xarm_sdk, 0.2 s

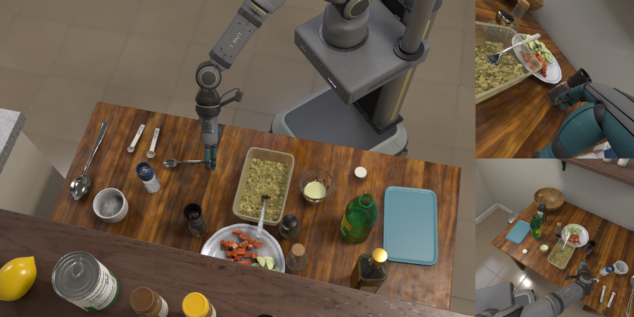R 601 154 105, 8 9 -99, 60 79 12, 81, tips 12 -11 103, 17 89 104, 3 90 105. Camera 798 797 1398, -17 -41 -90, -86 51 -7
arm.set_servo_cartesian([601.0, 154.3, 104.9, 173.2, 0.5, 143.0])
arm.set_gripper_position(850)
arm.move_thumb(12.5, -10.7, 103.1)
arm.move_index(17.4, 88.9, 103.9)
arm.move_middle(3.4, 90.0, 105.3)

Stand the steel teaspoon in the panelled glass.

arm.set_servo_cartesian([629.4, 120.4, 83.5, 178.3, 8.5, 149.9])
arm.move_thumb(12.3, -11.6, 102.8)
arm.move_index(17.3, 89.2, 104.2)
arm.move_middle(3.5, 90.8, 105.2)
